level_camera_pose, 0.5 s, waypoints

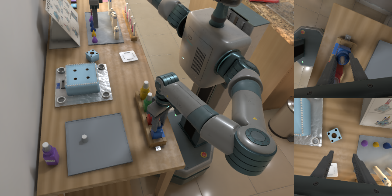R -231 699 1149, 0 100 0, -20 0 98, 56. L 121 806 543, 0 100 -1, -72 -1 -69, 36. Base. Camera 1767, 7 75 65, 100 -9 0
R442675537500600500480500598056 L530701386500600499428499431036 B500500500

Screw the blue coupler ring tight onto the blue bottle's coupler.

L530702386500600500428500431051
